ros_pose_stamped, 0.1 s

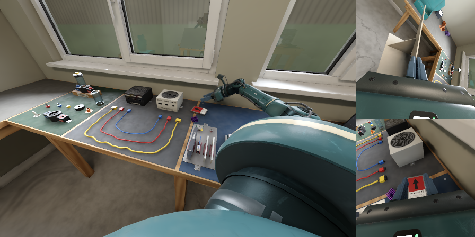R 484 -626 103, 79 27 -55, 33 -94 0, 40. L 244 546 437, 71 27 -65, 66 -56 50, 2. Base. Head -42 38. Camera 94 -56 463, 59 -53 -62, -67 -75 0
right_pose: {position: {x: 0.4842, y: -0.6259, z: 0.1027}, orientation: {x: -0.867, y: -0.147, z: -0.470, w: 0.079}}
right_gripper: {position: 0.0398}
left_pose: {position: {x: 0.2445, y: 0.5461, z: 0.4367}, orientation: {x: 0.781, y: 0.462, z: 0.413, w: 0.073}}
left_gripper: {position: 0.0023}
base: {forward: 0.0000, left: 0.0000, turn_left: 0.000}
head: {pan: -0.729, tilt: 0.665}

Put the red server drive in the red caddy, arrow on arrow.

right_pose: {position: {x: 0.4839, y: -0.6268, z: 0.1020}, orientation: {x: -0.866, y: -0.147, z: -0.471, w: 0.080}}
left_pose: {position: {x: 0.2444, y: 0.5446, z: 0.4380}, orientation: {x: 0.780, y: 0.463, z: 0.414, w: 0.075}}
left_gripper: {position: 0.0003}
base: {forward: 0.0006, left: 0.0032, turn_left: 0.010}
